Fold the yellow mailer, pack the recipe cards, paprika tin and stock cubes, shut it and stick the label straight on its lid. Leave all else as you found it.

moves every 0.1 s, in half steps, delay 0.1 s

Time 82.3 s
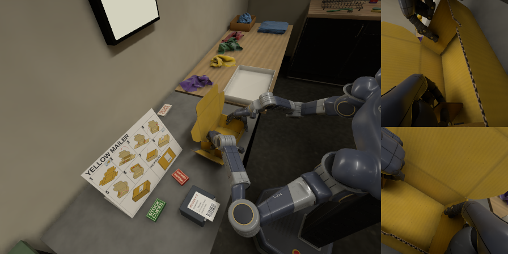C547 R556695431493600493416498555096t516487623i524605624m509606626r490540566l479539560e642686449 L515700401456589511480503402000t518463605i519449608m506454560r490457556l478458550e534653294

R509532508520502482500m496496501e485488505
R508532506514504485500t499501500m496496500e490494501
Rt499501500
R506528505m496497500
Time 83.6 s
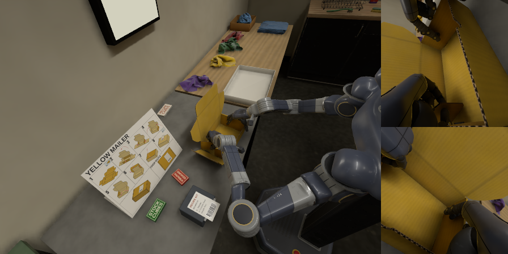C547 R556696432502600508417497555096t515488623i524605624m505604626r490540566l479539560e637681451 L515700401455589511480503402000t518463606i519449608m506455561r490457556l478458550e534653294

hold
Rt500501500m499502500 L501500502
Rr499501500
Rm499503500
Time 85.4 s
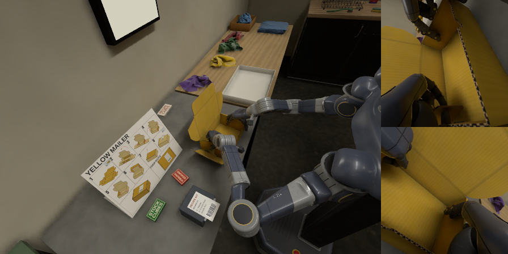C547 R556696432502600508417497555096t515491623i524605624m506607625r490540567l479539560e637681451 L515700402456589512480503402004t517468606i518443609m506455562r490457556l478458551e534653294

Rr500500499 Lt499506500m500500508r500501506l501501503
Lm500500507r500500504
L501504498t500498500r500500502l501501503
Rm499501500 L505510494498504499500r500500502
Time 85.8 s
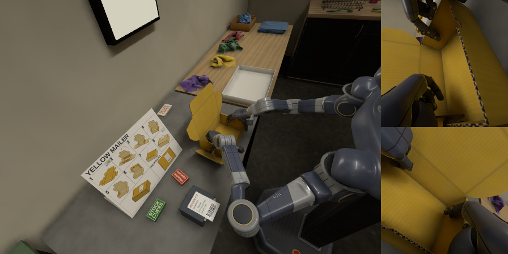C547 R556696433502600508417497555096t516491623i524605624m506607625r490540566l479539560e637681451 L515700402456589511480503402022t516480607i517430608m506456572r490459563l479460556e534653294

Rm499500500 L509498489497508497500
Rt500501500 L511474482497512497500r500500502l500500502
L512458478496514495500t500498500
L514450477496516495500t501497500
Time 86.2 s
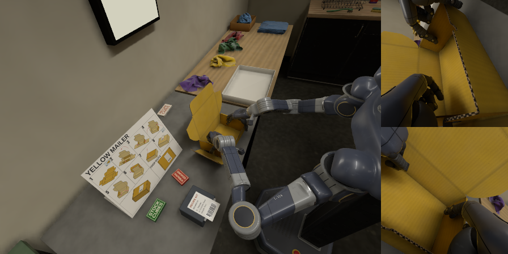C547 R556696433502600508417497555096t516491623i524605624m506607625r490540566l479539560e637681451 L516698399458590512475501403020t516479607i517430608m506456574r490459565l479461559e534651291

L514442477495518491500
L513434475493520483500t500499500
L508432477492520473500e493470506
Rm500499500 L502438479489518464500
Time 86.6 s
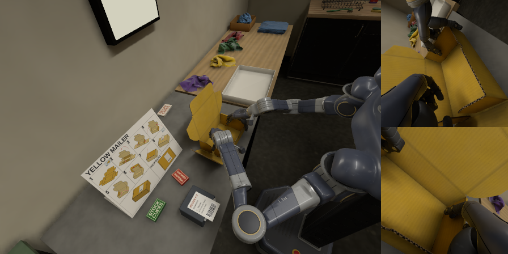C547 R556696433502600508417497555096t516491623i524605624m506607625r490540566l479539560e637681451 L520686393466593514462500408018t517476607i517430608m506456574r490459566l479461560e534646287

L499444477489516455500
L499444477488514453500
L499458484492510465500
L501482496495506485500
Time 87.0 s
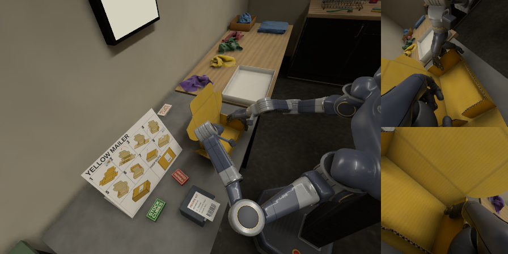C547 R556696433502600508417497556096t516491623i524605624m506607625r490540566l479539560e637682451 L521673388497600509452507413018t517476607i517430608m506456574r490459566l479461560e532642292

hold
hold
hold
hold
hold
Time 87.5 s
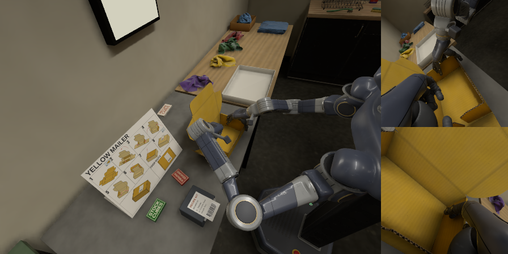C547 R556696433502600508417497556096t516491623i524605624m507606625r490540566l479539560e637682451 L521671387504600508450509414018t517476607i517430608m506456574r490459566l479461560e532641294

Lt501502503i499496505m500500504
Lt501511513i500485515m499495523
Lt502524517i503473517m498472544
Lt501531512i506472510m498449544
Rm499500500r499500500 Lt500525503i506481501m498445526
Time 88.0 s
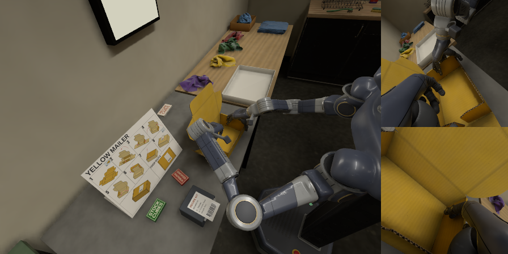C547 R556696433502600508417497556096t516491623i524605624m507606625r490540566l479539560e637682451 L521671387504600507450509414053t518493623i518407625m504443610r490459566l479461560e532641294

Lt497513499i504492498m503463507
Lm503483500
Rm499499500 Lt497502500
hold
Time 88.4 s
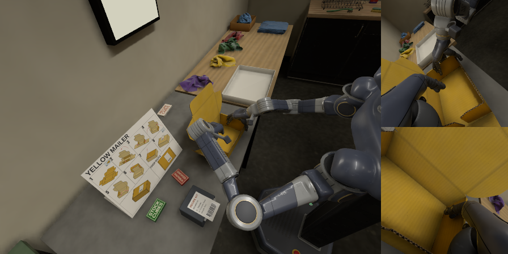C547 R556696433502600508417497556096t516491623i524605624m507607625r490540566l479539560e637682451 L521671387504600507450509414096t515512623i523398626m506394625r490459566l479461560e532641294

L496498493t500490502i501502500m500505500
Rr501500500 L478492461t500487502i501509500m500512500e507492475
L460488429t500486501e513492459
L451490414501500498500m500511500r500501500e516498456
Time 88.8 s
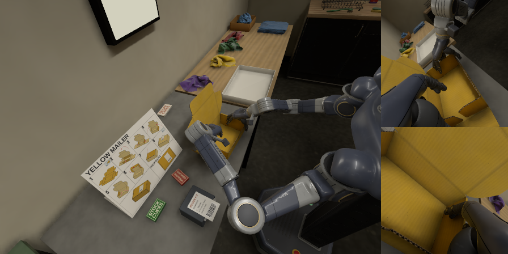C547 R556696433502600508417497555096t516491623i524605624m506606625r490540566l479539560e637682451 L518670381504600507450508414084t515503625i524406627m507402625r490459566l479461560e532640292

L452496416503500497500i500507499m500512500e517506459
L451510419509500495500i500510500m500511500e518520463
Rr499500500 L452526423514500492500t500498498m500505500e517534472
L463548438523500487500t500493500i500504500m500503500e519556480
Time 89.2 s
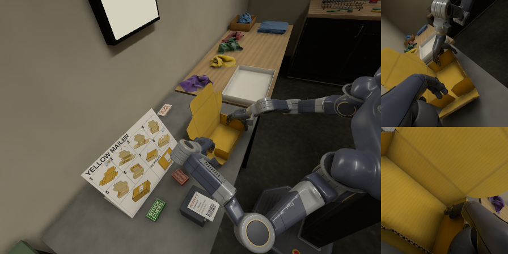C547 R556696432502600508417497555096t515491623i524605624m506606625r491540566l479539560e637681451 L507671362507599513450515414066t515496625i524415626m507416626r490460566l479461560e536642282

L478566463526500484500t500495500m500504499r500500499e518564490
L497576497523500485500t501483499i499508499m500511498r500500498l500500498e516564504
L516570526514500492500t500499500i500501500m500501500r500499500l500500499e512558511
L532542551500500500500t501487498i499506499m500504499r500499499l500500499e503530511
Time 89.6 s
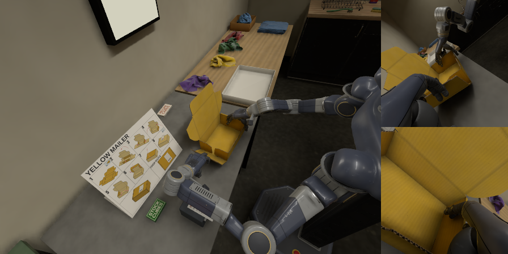C547 R556696433502600508417497556096t516491623i524605624m506606625r490540566l479539560e637681451 L504685357518593531453536419047t515485624i523421625m507423624r490460565l479461559e540655280

L541510567490500507500t499505500i500496500m500494501r500500501l500500501e495500510
L545486572484500509500e486480515
L546474570484500509500m500494501e481474520
Rm499500501 L544474568488500508500e480474525
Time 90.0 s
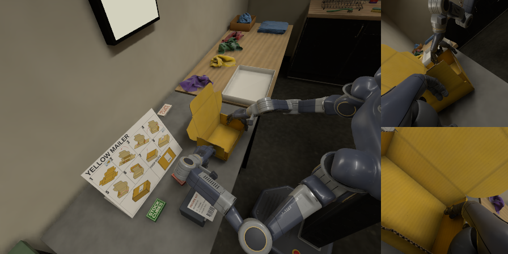C547 R556696433502600508417497556096t516491623i524605624m506606625r490540566l479539560e637681451 L512686371514596523452527417053t515487624i523419625m507419625r490460566l479461559e539657282

L541480567493500504500t500501500m500497500e481480529
L539492561500500500500
L536504556506500498500
Rm499499500 L532516551509500495500
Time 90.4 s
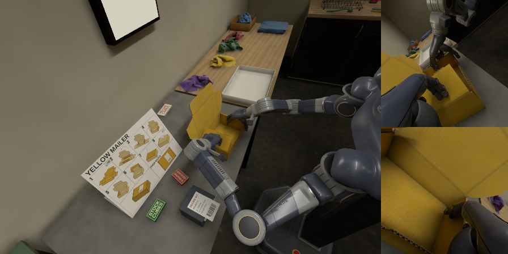C547 R556696433502600508417497556096t515491623i524605624m506607626r490540566l479539560e637682451 L520683384512597520451523416054t515488624i523422625m506418625r490460566l478461559e536653288

L526526544i501495500
L518534538491500505500i501495501m499499501e491494526
L512532532479500513500i501496501
L505520517i500499500
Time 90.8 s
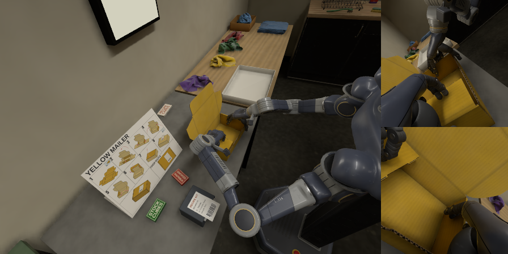C547 R556696433502600508417497556096t515491623i524605624m506606626r490540566l479539560e637681451 L525688393511598518451521415057t515488624i524417626m506416625r490460566l478461559e535656294

Rm499499499 L502508506495500504500i500501500
Lt500497500i499500500m500501500
Rr501500500 Lt501492500i499502500m501504500r500500499l500500499
Lt501486499i499505500m501507499r500500497l501500497
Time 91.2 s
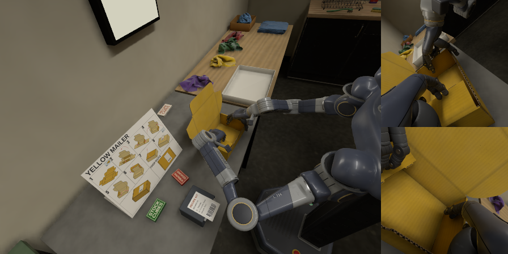C547 R556696433502600508417497556096t516491623i524605624m506606625r490540566l479539560e637681451 L525690394508599513450515415058t515489624i524416626m506416626r490460566l478461559e533653296

L500504500498500501500t502474496i499511499m500513497
Rm500500501 L499508498496500501500t503462490i499516497m499518495r500500497
L499508498496500501500t503462489i499514498m499516496r500500497l501500498
L502508501496500501500t504461487i499515497m500517496l500500498
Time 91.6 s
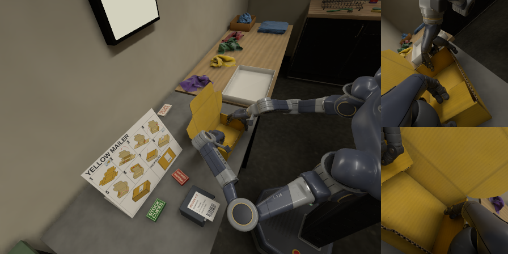C547 R556696433502600509417497556096t515491623i524605624m506606625r491540566l479539560e637681451 L524691393507599511450513414034t515478623i522430624m506428623r491460563l479461556e533653296

Rr499500501 L503508503t504464487i499513497m500515497r500500497l500500498
L506506505t504466487i500512497m500514497r500500497l500500498
L506506505504502499500t504468487i500507498m500509498l500499498
L506506505505502496500r499499498l500499498
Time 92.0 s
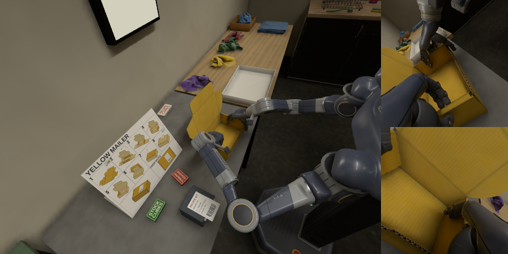C547 R556696433502600508417497556096t515491623i524605624m506606626r491540566l479539560e637681451 L523692391506599510451511414015t515469622i522440622m506439622r491460559l479461554e533653296

Rr499499500 L506504505507500496500
L506504505509500495500m499506497r500499498l500499499
Rm501500500 L505504503510502493500t503474489r500499499l500499499
Rt501501500r499500500 L504504501512502492500t503475489m499507496
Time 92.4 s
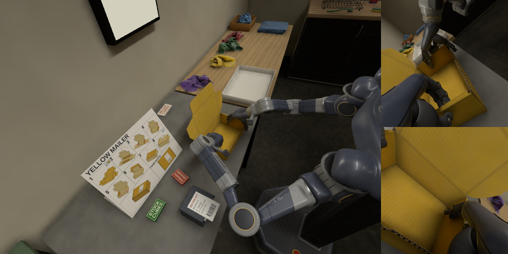C547 R556696433502600508417497556096t515491623i524605624m506606626r490540566l479539560e637681451 L523692390508599515451517415010t515465621i522440623m506439622r490459557l478459552e534655294

Rm500501499 L502504501512500492500t503477490i499506498r500499499l500499499
L502504501514500492500t504474489i499512496m500513495r500499499
Rm499500500 L502506499514500492500i499512496m500514495r500499499
L502508499512500492500t503477490i499512496r499499499
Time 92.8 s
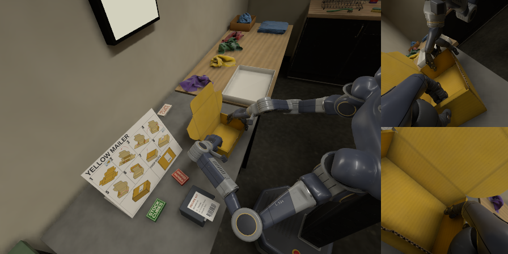C547 R557696433502600508418497557096t516492623i524605624m507606625r490540566l479539560e637681451 L522693389513596524452527417004t515459620i522441623m506440622r490458556l478458551e537660292

L501514498510502493500t503478491m499514494
L501518496508502493500t503480492i499511496e509518495
L501518498505500496500t502483493i499511496m498513493r500499500
Lt502487495i499510496m498513493
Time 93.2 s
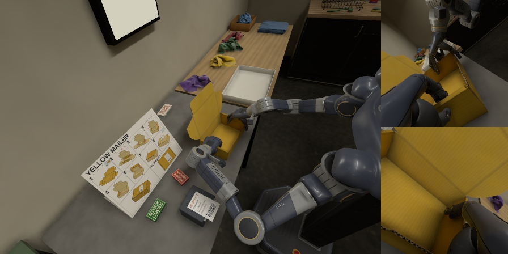C547 R557696433502600508417497556096t516492623i524605624m506606625r490540566l479539560e637682451 L522693389517593532453536419003t515458620i523440624m506439624r490457556l478458551e539664290

Lt501490497i499509497m499512494
Rt500499501 Lt502491497
Rt500498500r499500499
Rt500499500 Lt503482493i498513495m499516492
Rt500502500 Lt503481492i498514494m499517491
Rt500503501
Rt499502500r500499499 Lt503481491
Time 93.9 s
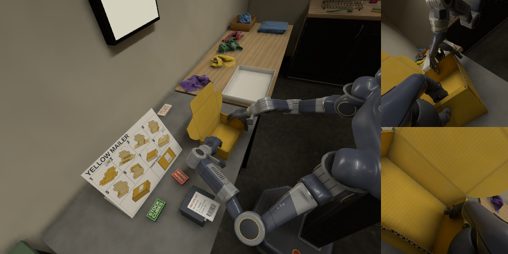C547 R557696433502600508417497556096t516491623i524605624m507606625r490540566l479539560e637682451 L522693389517593532453536419003t515458620i523440624m505439623r490457556l478458551e539664290

Rm499500500
hold
hold
Lt503482492i497515494m500518490
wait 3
L500526500496500501500
L501536502t504485494i499514494
L501544502494500502500t504481491i500510496m502512495
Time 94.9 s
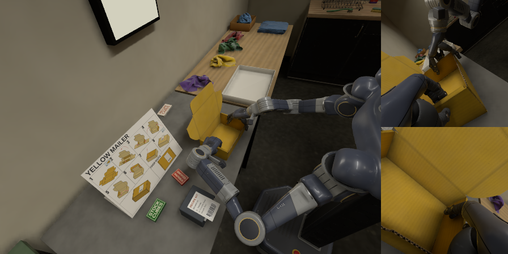C547 R557696433502600508417497556096t515492623i524605624m506606625r490540566l479539560e637681451 L522693389517593532453536419003t514457620i521440624m503439623r490457556l478458551e539665290

Rt500500501 L501552502492500500500
Rt500497501 L503558503490500501500t505481491i500512496m502514495
Rt500497500 L506558507t504484493i498515495m500517493
Rt500498500 L507552508492502500500
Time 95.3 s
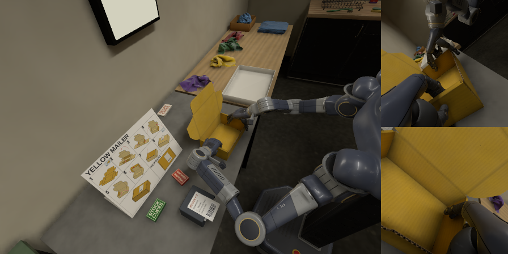C547 R557696433502600508417497556096t515488623i524605624m506606625r490540566l479539560e637682451 L522697388516594529453533418001t514451616i524436624m506435625r490457556l478458551e539665290

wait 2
Rt501503501
Rt501504501 Lt504488496i499515495m500517493
Rt501505501 Lt503495500i499511497m500513495
Rt500504501 L506546507t502501503i500508498m500510497
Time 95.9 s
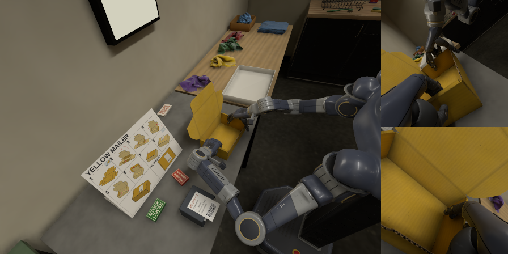C547 R557696433502600508418497557096t515486622i524605624m506607625r490540566l479539560e637682451 L522697388516594530453533418001t514451616i523436624m506435625r490457556l478458551e539666291

Rm501500500 L506548507t502504505i500506499m500508498
Lt502505504i500504499m500506498
Rt500503500 L506550505491502498500t501506503i500501500m500504499
L505550503t500506502i499500500m500502499
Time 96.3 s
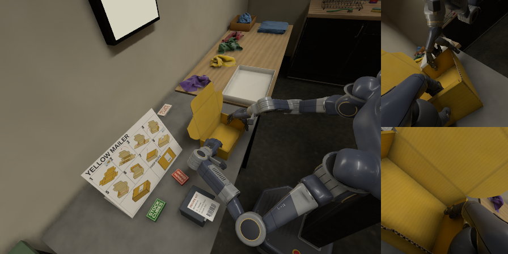C547 R557696433502600508418497557096t516488623i524605624m507607625r490540566l479539560e637682451 L522697389514594531453534419006t515457621i524437624m507436625r490457555l478458550e540666290

Rm499500500 Lt500507502i500499501r500500502l501500501
Rt499502501 Lt500511503i500499501m500499501r500502509l501502506
Lt500509502m499500501r500502510
Rt500502501 Lr500501511
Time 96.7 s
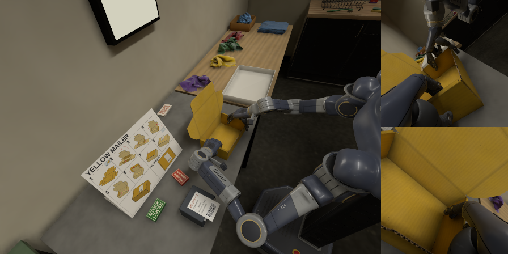C547 R557696433502600508418497557096t516491623i524605624m506607625r490540566l479539560e637682451 L522697388513594532453534419016t515465623i524435625m507434625r490459556l479459552e540667290

Rt500502500r499499498 Lr499500509
Lm500504499r499499509l500500502
R495504506500500500500 L495504506500500500500i500503499m500505498r499497508
Li500504499m500506498r499496508
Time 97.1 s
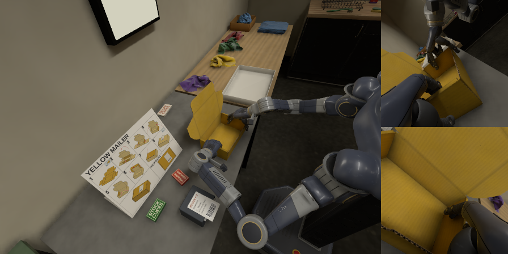C547 R557696433502600508418497557096t515491623i524605624m506607625r490540566l479539560e637682451 L521698388513593533454535419024t515471624i524432626m506431627r490464564l479460557e541668289

Rt500502501 Li500505499r499495506l500500501
Lm500506498r500497502
R506506500t501502501 Lr500497501l500501501
R504508501t501501500r500501500 L506510498493502498500i499504499m500507497r500498502
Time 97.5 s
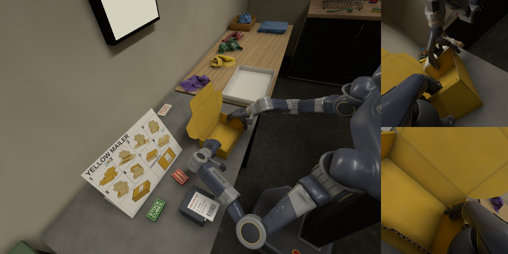C547 R556696434502600508418497556096t515491623i524605624m507606625r489539565l478539559e637682451 L520697389512593535454536419023t515471624i524434626m506433626r490459570l479460559e541669289

R505520496497500497500r501501501 L514528498486506496500r500498501
R508532493494500493500 L520548496480508496500e489490518
R508534493t500498500 L520552498480508496500r500499501
Rt499496500 L520554498m499508497
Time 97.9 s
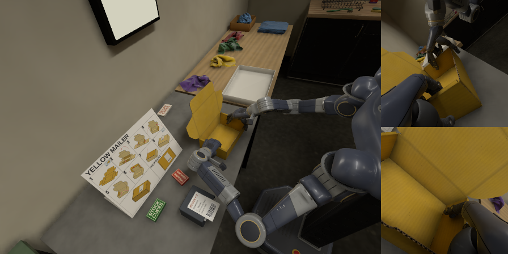C547 R556696433502600508417497556096t516492623i524605624m507607625r490541566l479539559e637682450 L521697388513594532454534418023t515471624i524434626m506433626r490457568l478461559e540666290

Rt499496500m499498500 Lr499501502
Li500505499m500509497r499502501
Rr499499499 L518552499m500509496
L520542498m500510496r499503501
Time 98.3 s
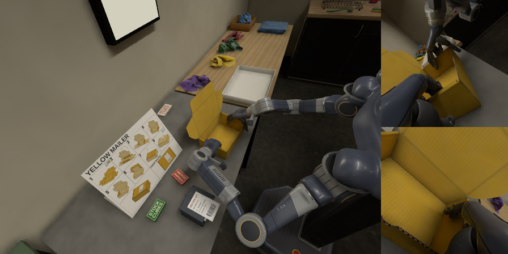C547 R556696433502600509417497556096t515487623i524605624m507607625r490541567l479539559e637682450 L521697388513594531454534418023t515471624i524434626m506433626r490456567l478461559e540666290

Rr499498498 L520534498r499503501
Rm498499501 L517524501r499503501
L517514501488508495500m500509496r499504501
Rt501502501 L515506502i499503499r499503501
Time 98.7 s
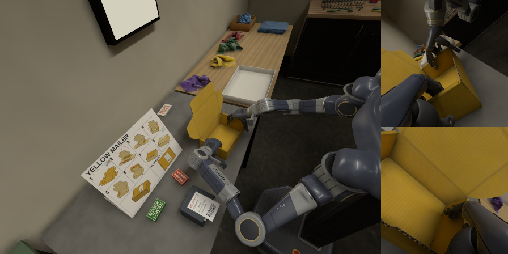C547 R557696433502600509417497556096t515486623i524605624m507606625r490540566l479539559e637682450 L522697389514595528453532417020t515471624i524437625m506436625r490460566l478461559e539665291

L513498500
Rm497500500 L508498500i500499500m500504498
Rt500502501 Li500497501
Lm499501500
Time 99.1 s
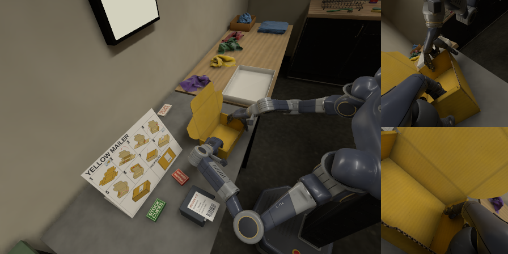C547 R557696433502600509417497556096t516487623i524605624m507605626r490540566l479539559e637682450 L524696389516595525452530418017t515471624i523439625m506440623r489462566l478461559e539664291

Rm496501500 Li500498500m499500500r500499501
Rt499503501 Lt500498500i500501500m500499501r501498500
Lt500494500i500505500m500497502
Rt499503501m496501500 Li500504500
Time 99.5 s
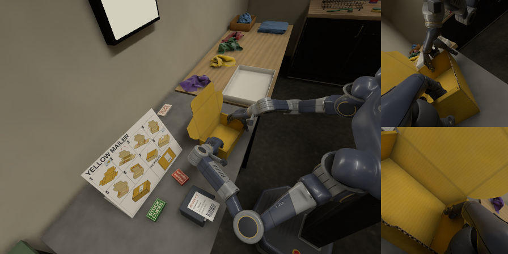C547 R557696433502600508417497556096t516487623i524605624m507606625r490540566l479539559e637682450 L524696388516596525452530418017t515470624i523437625m506439624r490461566l478461559e539664291

Rr500500499 Lt500495500i500505500m500497501r500499500
Lt500495500i500505500
Rm496502500 Lt500495500
R506532500m496502500 Lt500498499i500502499m500501499
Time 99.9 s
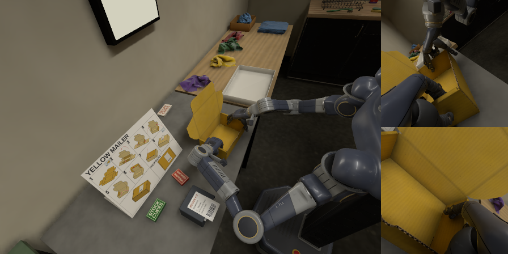C547 R556696433502600508417497556096t515488623i524605624m507606625r490540566l479539559e637682450 L524696388516596525452530418011t515465625i523441626m506436625r490460566l478461559e539664291

Lt502483493i499508496m500509496r500500498l501500499
Rm496502500 Lt504470485i497515493m500515493r500500497l501500497
Lt505464481i496519492m499516493
Rt499501500 Li496518492r500500497l501500497
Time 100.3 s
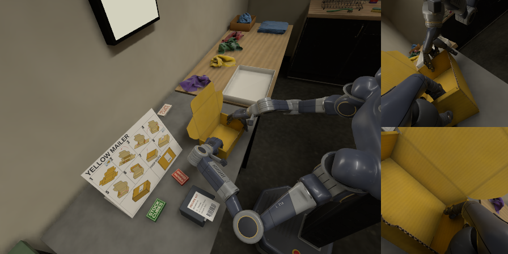C547 R556696433502600509417497556096t515488623i524605624m507606626r490540566l479539559e637682450 L524696388516596525452529418005t515462624i524443625m506441623r490460565l479461558e538664291

Li497519492r500500497
Rm496503499r499500499 Lr500500497l501499498
Rt500499500 Li500519491r500500497l500500498
Rt500498500 Ll500500498
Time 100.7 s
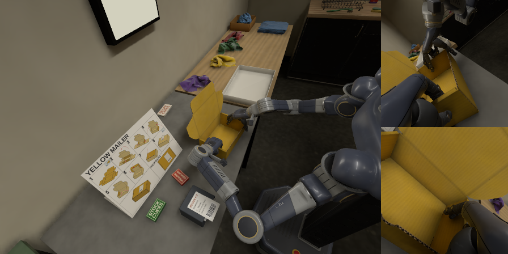C547 R556696433502600509417497556096t515490623i524605624m506605625r490540566l479539559e637682450 L524696388516596524451529418004t514461623i520443625m505441623r490460562l479461555e538664291

Rm495503500r499499500 Lr500499497l500500498
L502504499t502480492i493510496m500507497r500500499
L504512499t499497499i495501500m499500500r500500501l500500501
Rt501501501 L502522499t498501500i497498500m500498500
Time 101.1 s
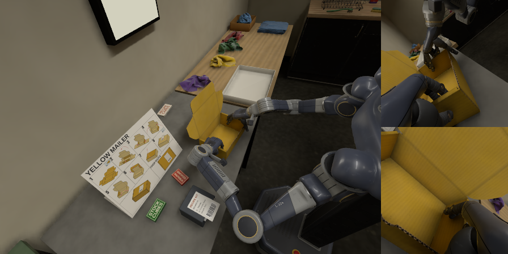C547 R556696433502600508417497556096t515487623i524605624m507606625r490540566l479539559e637682450 L523696389516596525452529417004t516462624i528444625m505442623r490459559l479461553e538664291

L500530500t499501500i499498500m500498500e502506499
Rm495503499 L499538498
L499546498
L499548496
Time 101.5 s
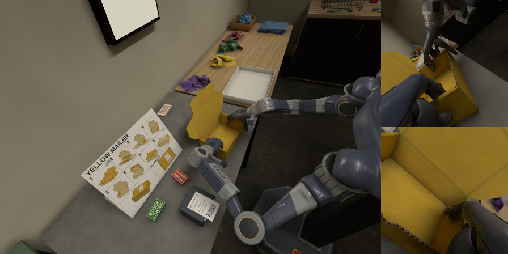C547 R557696432502600508417497555096t515488623i524605624m507607625r490540567l479539560e637682450 L523697388515595527452531418009t514464624i525441625m505439624r490459560l479461554e539665291

L499548496
hold
Lt500500499r500502500
Rm495502500
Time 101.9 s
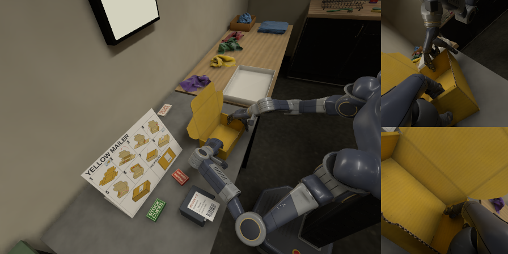C547 R557696432502600508417497555096t516488623i524605624m506607625r490540567l479539560e637682450 L523697388513595529451532419010t514464624i524441625m505439624r490459560l479461554e539665290

Rt499502501i500499500m495501500r500500499
R504532505492490494500t499515501i500491501m499491500 L499544498r500503501
R507530510490472495500t499517501i500487501m500488500 L499540498t501502501i499500500m501498501r500501506l500500506
R508528514490460495500i500487500m501487500 L502536499t501497500i499502499m501500501r500500505l500500505
R507526515490456495500t500511500i500489500m501488500 L500532500t502492498i499506498m501503499r500499501l500499501
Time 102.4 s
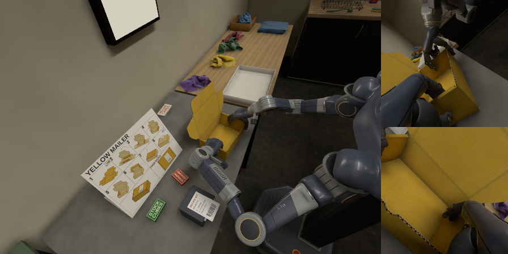C547 R558696433501600508410498543079t515502624i524594626m506598625r490539565l479539559e640683452 L523697388513595529451531419011t515465624i524440626m506437624r490460562l479461557e539665290

R505524517491456497500t499499500i500489500m500488500r500501502 L501530502t501489496i499508497m500505498r500499498l501499497
R506522519491456497500i500488500m500488500 Lt500505502i499500500m500503501r500501504l500500501
R504522522489456499500i500488500m500488500e543502510 L501530502t499507502i499499500r500502505l500500502
R506522519490456501500i500488500m500488500 Lt499507502r500502506
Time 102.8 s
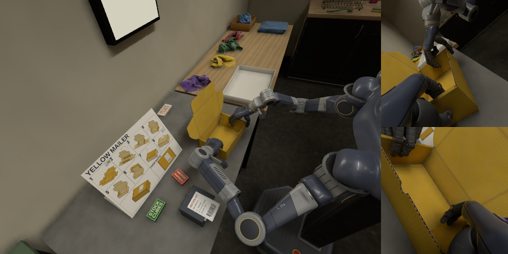C547 R559696435498600506401497511067t517500624i524580625m507585625r490539563l479539559e648684454 L523697388514595528451531418009t515463624i524440625m506439625r490459562l479460557e539665290

R507522515490456503500i500488500m500488500 Lt500503501l500500501
R506520513489454505500i500488500m499502500 Lt501500500r500500505
R506520513489454505500t500510501i500498499m499497499 Lt500499500m500503499r500500505
R506520513491456505500t501526499i499494497m499490497r500501499l500500498 Li500501500r499499506
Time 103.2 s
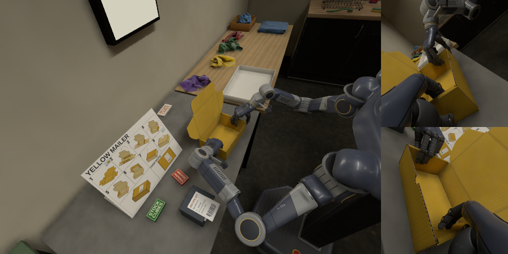C547 R560696437490599499404490473054t515503624i524565625m506579625r490539564l479539559e657684455 L523697388514595528452531418014t515467625i523439626m506438626r490461564l478460559e539665290

R505520511490458503500t503540494i498489495m499481494r500501498l501500497 Lm500503498
R503520510490458503500t503535492i498487495m499482494r500500497 Lm500504498
R503520511490458503500t503529489i498482495m499477493r500500497l501501497 L503530503i500502499r500498506
R505520511490458503500t502519492i497478494m500476493r499501497
